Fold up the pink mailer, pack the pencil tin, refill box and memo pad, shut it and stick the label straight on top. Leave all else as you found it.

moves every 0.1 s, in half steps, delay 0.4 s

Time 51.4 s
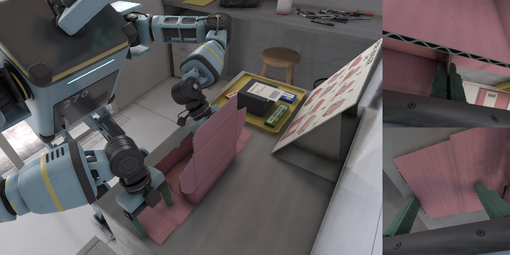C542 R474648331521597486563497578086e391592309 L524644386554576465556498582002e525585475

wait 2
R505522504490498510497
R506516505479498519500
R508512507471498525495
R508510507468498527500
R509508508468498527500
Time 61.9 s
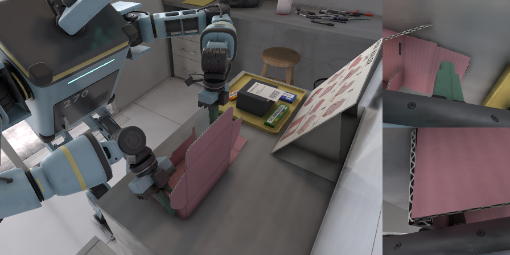C542 R486646336548579461561502579009e399594312 L515639410500599486561511578000e525582494

L462516435
L508506445495502504500
L552498475491502507500e501502517
L568494483489500509500
L562492472489500509500
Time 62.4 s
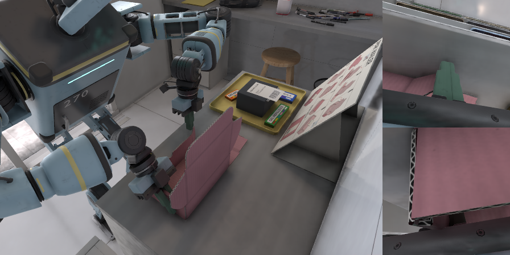C542 R486646336548578461561502579009e399594312 L494646411502599489562508578000e526584490

L547492456491500505500
L535496447494500502500
L516496442500500500500
L500498442505500496500
L483498445509500493500e489486425
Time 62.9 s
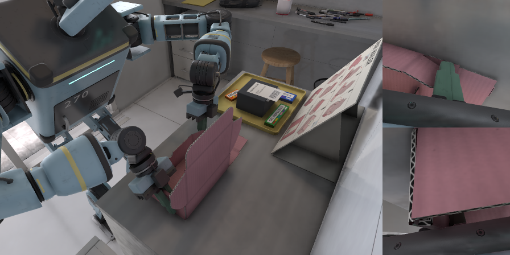C542 R486646336548579461561502579009e399594312 L506645401495598482562517577000e526585488

L470500452511498491500e486482427
L460502462511498491500e484484434
L455502474511500491500
L455504487509500493500
L466504499506500495500
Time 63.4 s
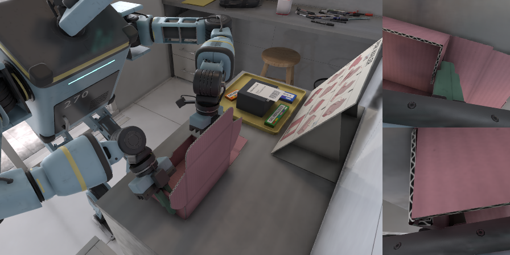C542 R486646336548578461561502579009e399594312 L507644387498599485562513577000e524585473

L518500514496500501500
L571498529485500507513
L588498548486500501500
L574500556491500492534e516498582
L554498544496500488500e508490559
